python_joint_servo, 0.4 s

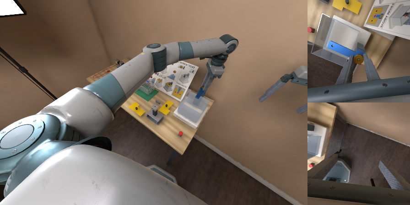R joints 82 45 -61 91 -96 113 -137, 648 -337 315, 0 0 -100, 0 -100 0, 128. L joints 87 4 -82 59 83 -95 167, 724 -21 223, -1 0 -100, 93 38 -1, 29. Torso joints 744. Base. Head 28 51. Camera 124 34 683, 55 30 -78, 47 -88 0
right.servo_j([1.430, 0.788, -1.068, 1.583, -1.676, 1.970, -2.394])
right.gripper.move(0.128)
left.servo_j([1.515, 0.066, -1.431, 1.029, 1.453, -1.661, 2.910])
left.gripper.move(0.029)
torso.move(0.744)
base.move(0.000, 0.000, 0.000)
head.move(0.492, 0.887)

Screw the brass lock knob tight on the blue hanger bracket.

right.servo_j([1.443, 0.785, -1.065, 1.577, -1.669, 1.982, -2.394])
left.servo_j([1.538, 0.068, -1.453, 1.033, 1.481, -1.657, 2.429])
left.gripper.move(0.000)
torso.move(0.735)
